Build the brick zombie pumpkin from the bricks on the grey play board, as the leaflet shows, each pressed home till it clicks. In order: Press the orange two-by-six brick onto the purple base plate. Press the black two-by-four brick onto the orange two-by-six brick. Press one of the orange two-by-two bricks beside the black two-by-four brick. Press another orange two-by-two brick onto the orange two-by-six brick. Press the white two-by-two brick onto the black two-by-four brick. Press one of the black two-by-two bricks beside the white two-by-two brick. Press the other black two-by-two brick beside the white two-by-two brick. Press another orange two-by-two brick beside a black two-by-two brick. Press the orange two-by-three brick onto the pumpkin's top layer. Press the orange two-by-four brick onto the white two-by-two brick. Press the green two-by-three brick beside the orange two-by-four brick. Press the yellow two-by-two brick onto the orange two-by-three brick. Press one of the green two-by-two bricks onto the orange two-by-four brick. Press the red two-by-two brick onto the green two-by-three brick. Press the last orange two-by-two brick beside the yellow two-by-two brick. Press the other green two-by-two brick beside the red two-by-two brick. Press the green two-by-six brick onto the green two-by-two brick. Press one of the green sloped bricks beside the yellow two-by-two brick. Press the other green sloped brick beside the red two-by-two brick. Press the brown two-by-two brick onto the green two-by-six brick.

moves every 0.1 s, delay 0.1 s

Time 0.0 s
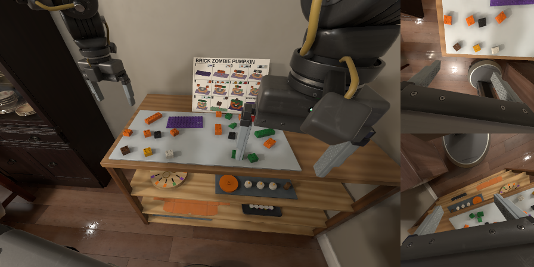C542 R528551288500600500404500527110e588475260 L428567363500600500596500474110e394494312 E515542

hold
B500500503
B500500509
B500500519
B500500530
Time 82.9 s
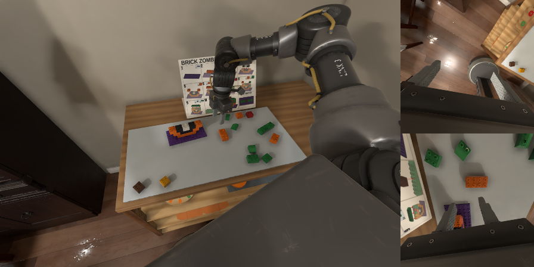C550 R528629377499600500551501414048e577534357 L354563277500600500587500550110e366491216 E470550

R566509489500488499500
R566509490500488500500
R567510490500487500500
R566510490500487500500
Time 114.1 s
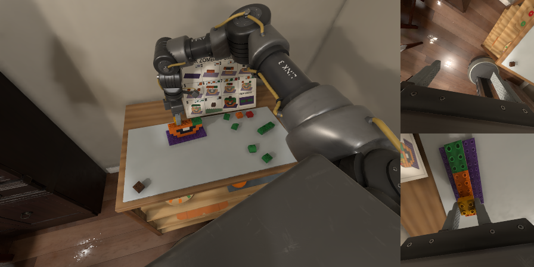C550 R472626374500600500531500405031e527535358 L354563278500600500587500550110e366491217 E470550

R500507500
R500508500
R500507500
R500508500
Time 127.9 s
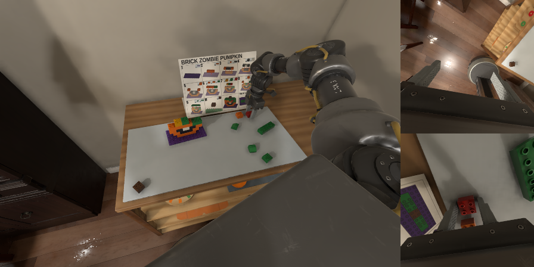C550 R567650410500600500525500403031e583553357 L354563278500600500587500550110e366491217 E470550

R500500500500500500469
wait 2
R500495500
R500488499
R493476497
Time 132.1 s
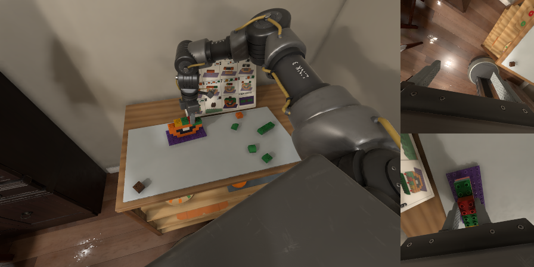C550 R487630379500600500531500405031e541537361 L354563278500600500587500550110e366491217 E470550

hold
hold
hold
hold
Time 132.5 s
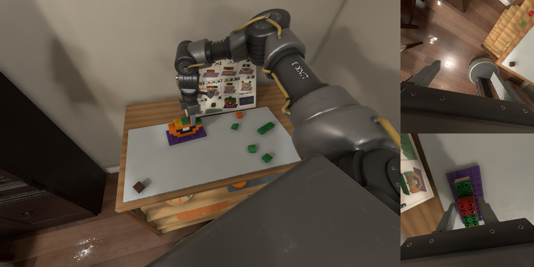C550 R487630379500600500531500405048e541537361 L354563278500600500587500550110e366491216 E470550

hold
R500498500
R500492500
R502483501
R513473506
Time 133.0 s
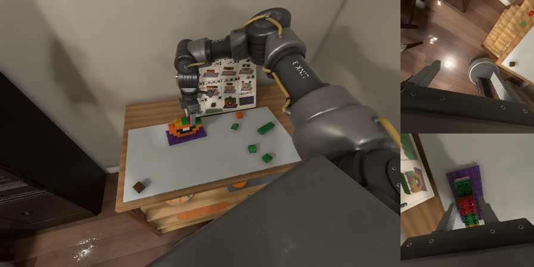C550 R488626380500600499531500405048e541536361 L354563277500600500587500550110e366491216 E470550

R528469512
R544483519e536485498
R556503524500501500500e542497499
R561518527
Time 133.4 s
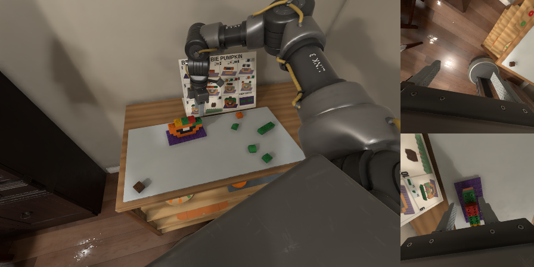C550 R505621387499600500531500405048e554530360 L354563278500600500587500550110e366491217 E470550

R561522529
R560523528
R561523527501501499500
R561523526
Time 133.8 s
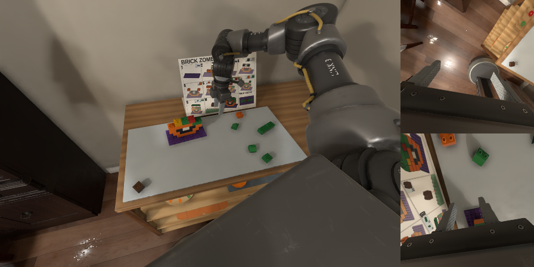C550 R526629397500600500530500405048e569536359 L354563278500600500587500550110e366491217 E470550

R560524526
R555523525500501500500
R547523522e516521498
R532519515e511522500
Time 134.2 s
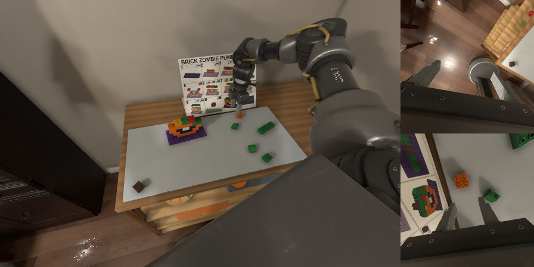C550 R547638406500600499529500404048e577543358 L354562278500600500587500550110e366491216 E470550

R519515508
R507508503
hold
hold
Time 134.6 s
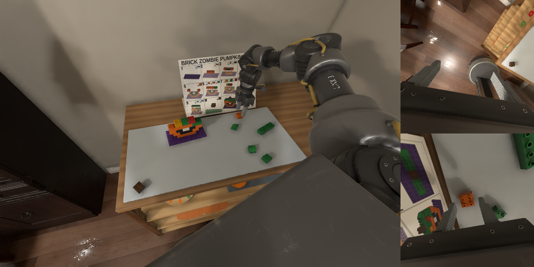C550 R553644408500600500529500404048e578549358 L354564277500600500587500550110e365491217 E470550

R500499500
hold
hold
R499509500
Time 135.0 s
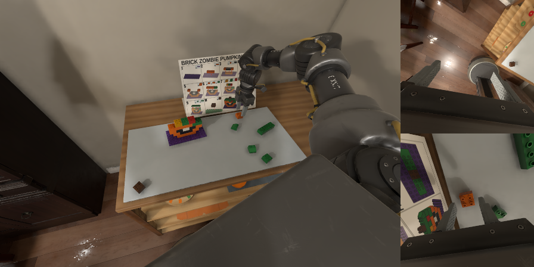C550 R553643408500600500529500404048e578549358 L354564278500600500587500550110e365491217 E470550

R499517500
R500521500
R500517501
R500511500
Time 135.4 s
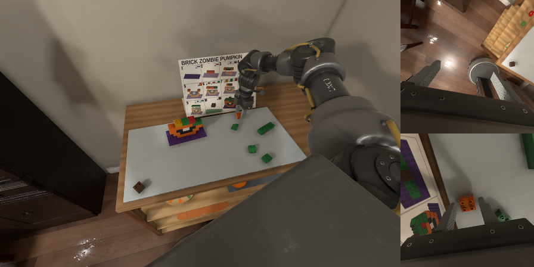C550 R552651408500600500529500404048e576553359 L354564277500600500587500550110e366491216 E470550

hold
hold
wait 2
R500500500500501500460
R500500499500501500460
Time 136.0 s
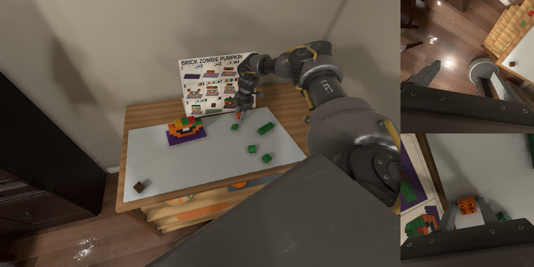C550 R552651408500600500529500404048e576554359 L354564278500600500587500550110e366491217 E470550

R500499499500500500460
R500499500500500500466
hold
hold
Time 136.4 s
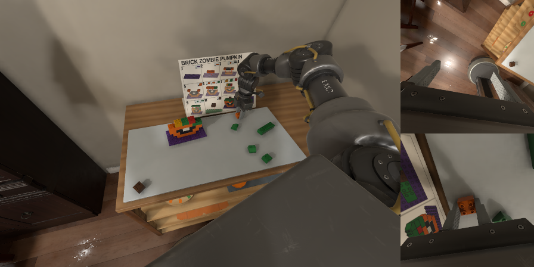C550 R552651408500600500528500404031e576554359 L354564278500600500587500550110e366491217 E470550

R500496499
R500488499
R493476497
R481463492
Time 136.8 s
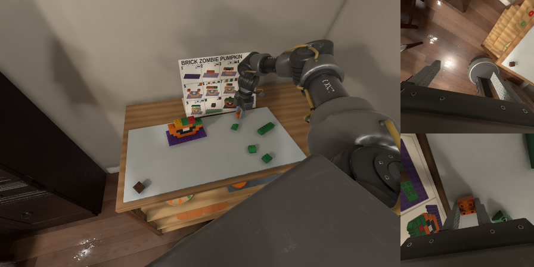C550 R552648408500600500528500404031e578551359 L354564277500600500587500550110e366491216 E470550

R465458485500499500500
R451463479e486476502
R442472475
R438478474
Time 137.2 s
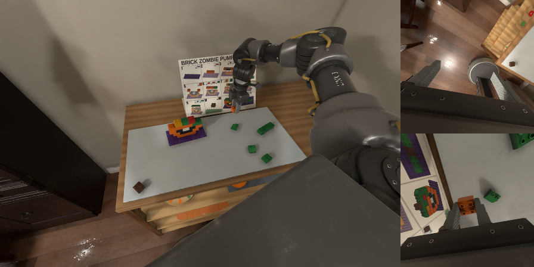C550 R538633402500600501529501404031e574542359 L354563278500600500587500550110e366491217 E470550

R436480474e465484505
R437482474499499500500e459482504
R436481473e457482502
R437481472e455483500
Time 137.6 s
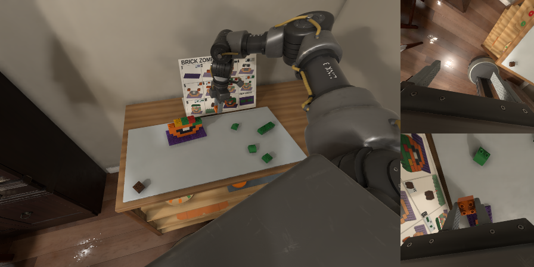C550 R510625391500600500529500404031e559535361 L354563278500600500587500550110e366491217 E470550

R436480473500499501500e451480497
R438481474e450483495
R437482474e448486492
R436484473e444485488
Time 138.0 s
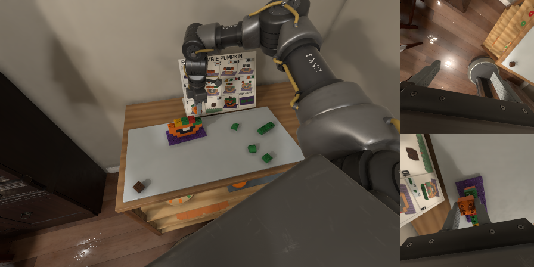C550 R486617381500600500530500405031e540529359 L354563278500600500587500550110e366491217 E470550

R440493475500499500500e445490486
R449508478e451503488
R465519484e466513493
R482522493
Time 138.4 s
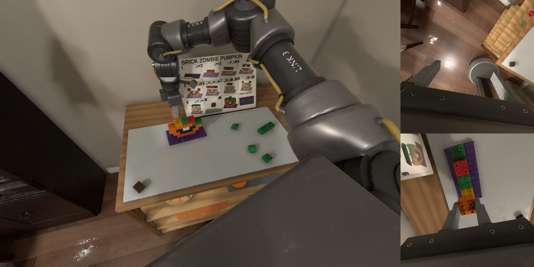C550 R467617373500600500531500405031e521529355 L354563278500600500587500550110e366491217 E470550

R495516499
hold
hold
hold
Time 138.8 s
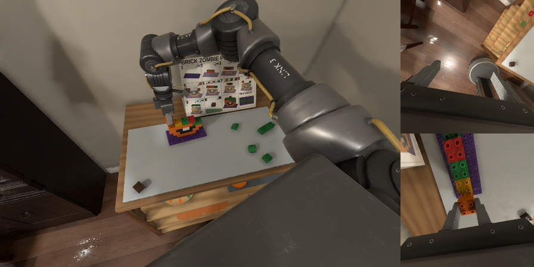C550 R464623372500600500531500405031e519531355 L354563278500600500587500550110e366491216 E470550

hold
R500506500
R501511500
R502514500
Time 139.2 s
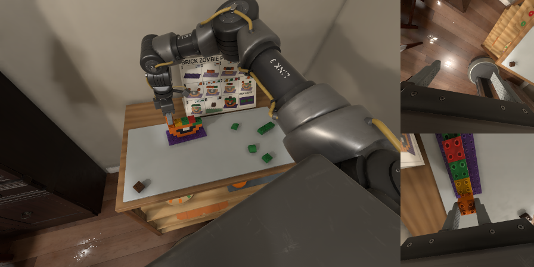C550 R464624372500600500531500405031e519533355 L354563278500600500587500550110e366491217 E470550

R502512501
R501509501
R501508500
R500509500
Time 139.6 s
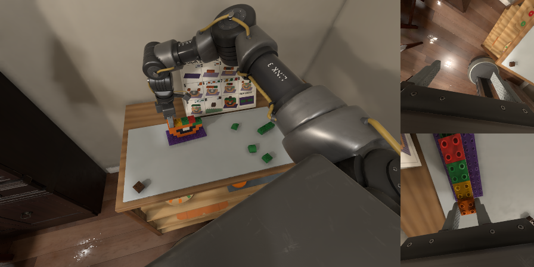C550 R464628372500600500531500405031e519535355 L354563278500600500587500550110e366491217 E470550

R500510500
R500509500
hold
R500504500
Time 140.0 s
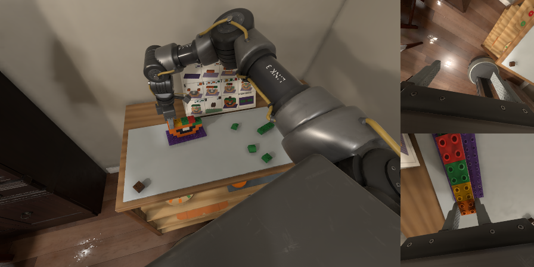C550 R464630372500600500531500405031e518537356 L354563278500600500587500550110e366491217 E470550

R500501500
hold
hold
hold
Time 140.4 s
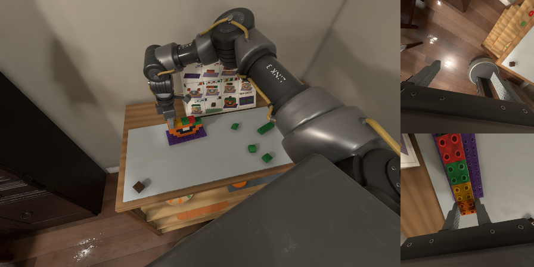C550 R464630372500600500531500405031e519536356 L354563278500600500587500550110e366491217 E470550

R500501500500500500517
hold
hold
hold
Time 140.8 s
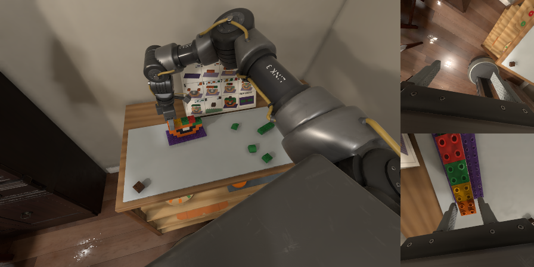C550 R464630372500600500531500405048e519536356 L354563278500600500587500550110e366491217 E470550

R500498500
R500491500
R502481499
R509466497500499500500
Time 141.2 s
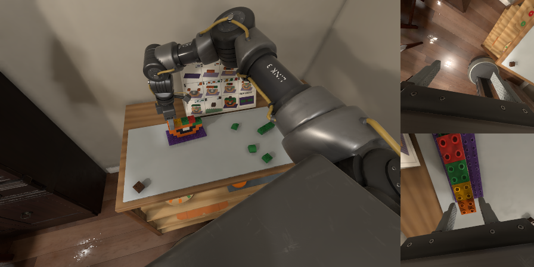C550 R464627372500600500531500405048e519534355 L354563278500600500587500550110e366491216 E470550

R519457494e524467500
R538465489500497500500
R556484484500496500500
R567504481499496500500
